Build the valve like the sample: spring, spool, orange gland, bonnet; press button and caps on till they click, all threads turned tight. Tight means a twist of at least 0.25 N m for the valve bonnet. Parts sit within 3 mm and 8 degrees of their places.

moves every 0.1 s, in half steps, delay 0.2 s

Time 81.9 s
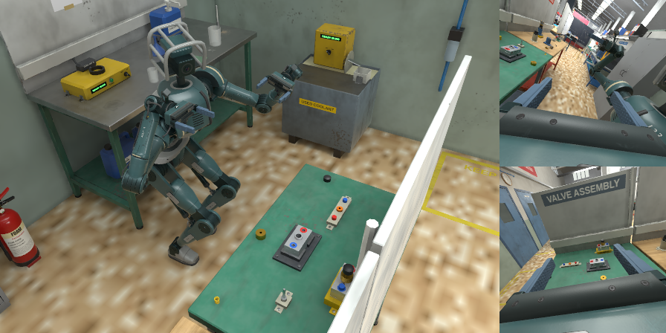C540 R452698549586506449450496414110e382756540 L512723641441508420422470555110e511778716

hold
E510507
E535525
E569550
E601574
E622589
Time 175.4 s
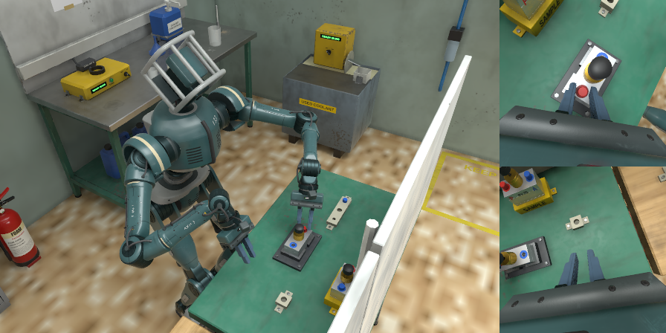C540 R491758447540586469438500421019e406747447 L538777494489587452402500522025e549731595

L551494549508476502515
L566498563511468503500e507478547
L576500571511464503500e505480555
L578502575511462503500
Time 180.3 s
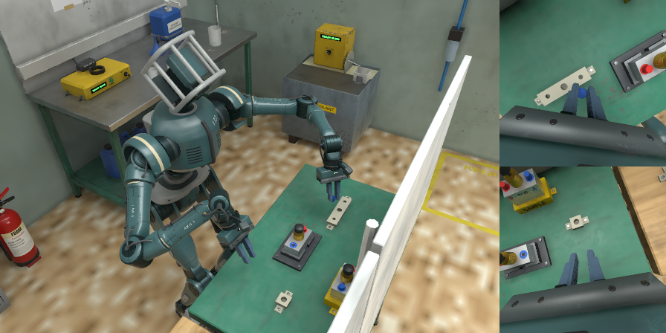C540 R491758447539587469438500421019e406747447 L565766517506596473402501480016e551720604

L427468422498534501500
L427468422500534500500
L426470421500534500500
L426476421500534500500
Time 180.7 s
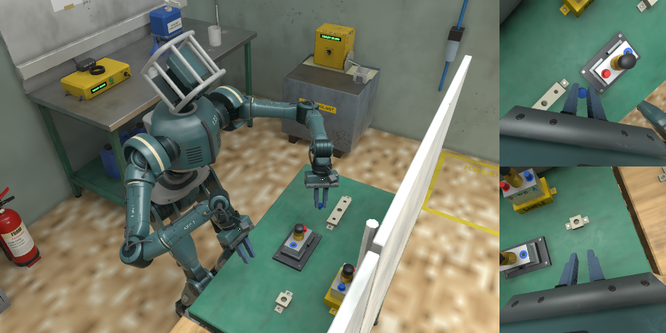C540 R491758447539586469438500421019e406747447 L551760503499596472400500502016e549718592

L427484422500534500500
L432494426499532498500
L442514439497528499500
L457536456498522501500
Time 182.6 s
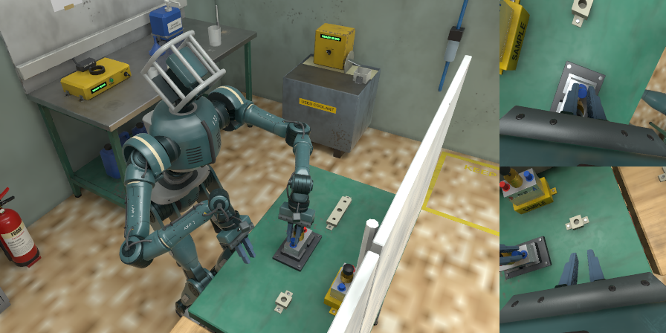C540 R491758447540587469438500421019e406747447 L527774476489596475409500542016e538725565

L500516500
L500518500
L500516500
L500514500
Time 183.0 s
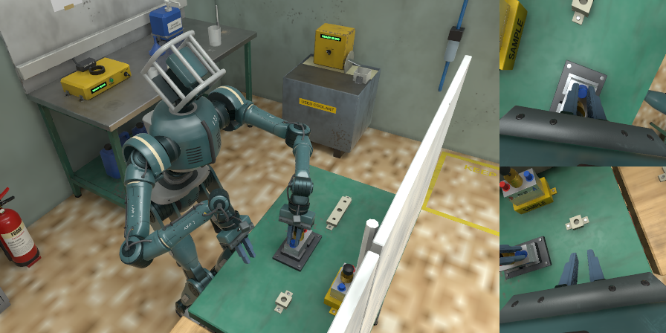C540 R491758447540586469438500421019e406747447 L527778476488596475409500542016e538727565

L500520500
L500526500
L500532500
L500534500
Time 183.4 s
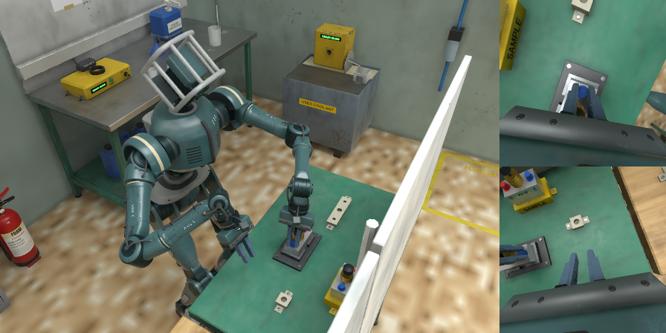C540 R491758448540586469438500421019e406747447 L527778476489596474409501542016e538727565

L500534500
L500532500
L500522500
L501510502
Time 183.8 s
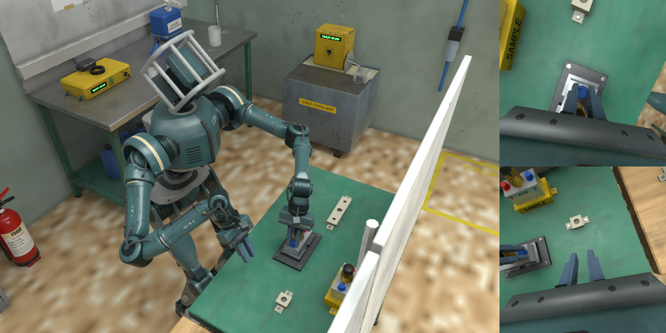C540 R490758448540586469438500421019e406747447 L527779476489596474409501542016e538727565

hold
L501508502
hold
hold
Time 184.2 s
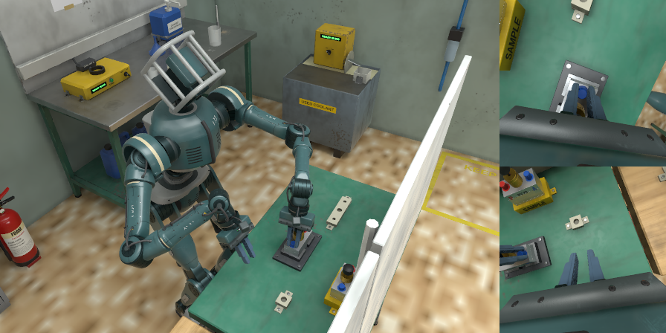C540 R491758447540586469438500422019e406747447 L527779476488596474409500542016e538727566

L501502502
L501496502
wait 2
L500494500502500499510
L500494500502500499509
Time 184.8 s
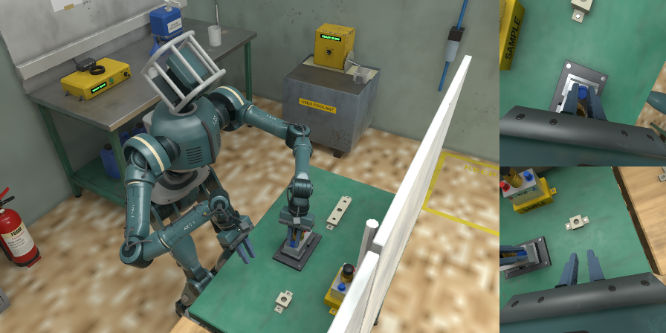C540 R491758447539587469438500421019e406747447 L527779476488596475409500542016e538727566

L500498500
hold
L500500500
L500490500
L500476500498500501500
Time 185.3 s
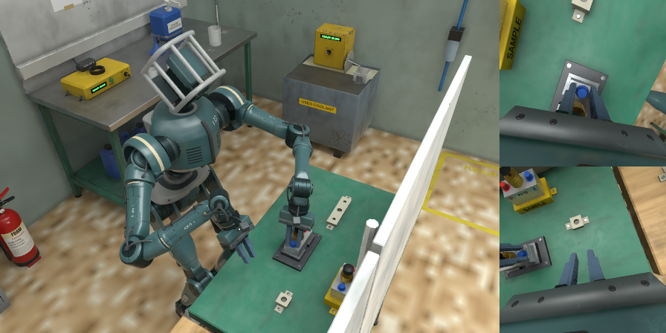C540 R491758447540586469438500421019e406747447 L527778476489596475409500542025e538726565

L502452503497496502500
L504432511494490501520
L511420526491480501500
L520422544488472503500
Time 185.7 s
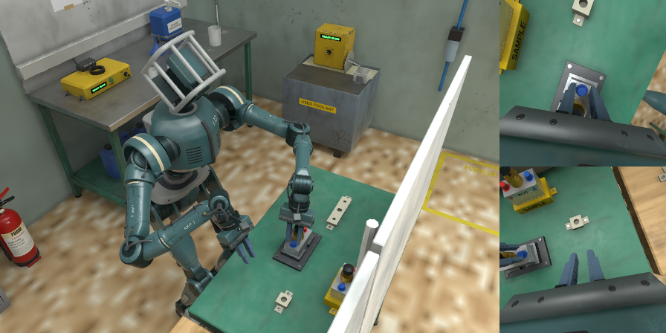C540 R491758447540587469438500421019e406747447 L527771477489596473408500540027e539722567

L529438567486470504500
L535458582486470504500e541484606
Re500502500 L538476589485468502500e534494615
L539486591485468502500
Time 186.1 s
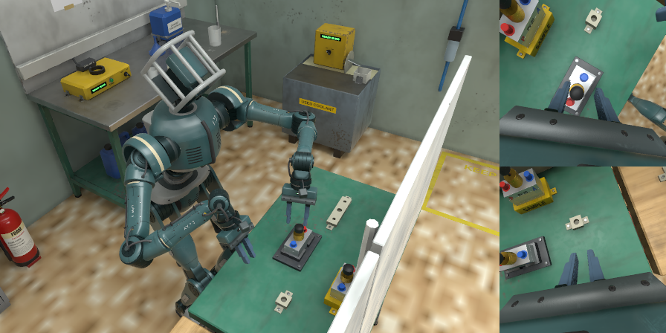C540 R491758447540587469438500421019e406747447 L532757488493593463402502522045e547718584

L536494586486472504500
L531496575489478504500
L522498552492484502500
L514500531496490500500
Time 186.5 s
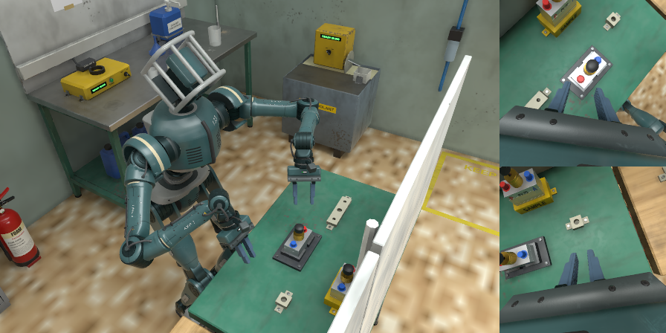C540 R491758447540586469438500421019e406748447 L539754504500588453400501502045e551719602

L507500515
L502500503500498500500
L500500500
hold
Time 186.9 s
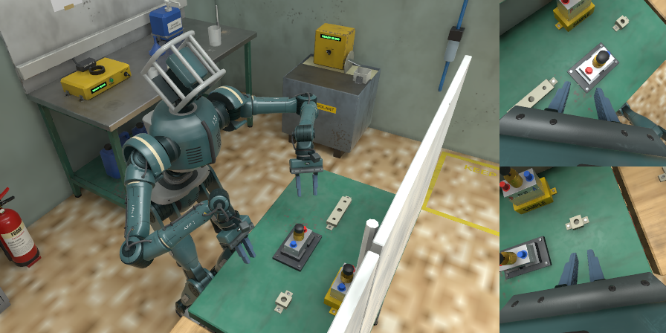C540 R491758447540587469438500421019e406748447 L542754512504586450400500493045e551720612

hold
hold
hold
hold
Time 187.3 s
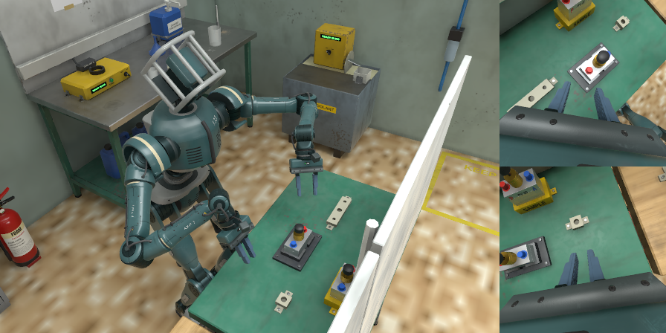C540 R491758447540586469438500421019e406748447 L542754512504586450400500493045e551720612

hold
hold
hold
hold
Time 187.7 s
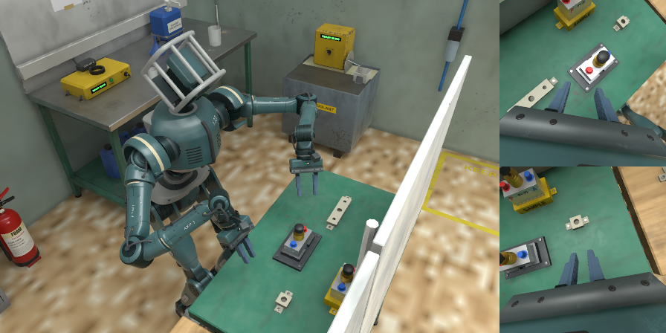C540 R491758447540586469438500421019e406748447 L542754512504587450400500493045e551720612

done
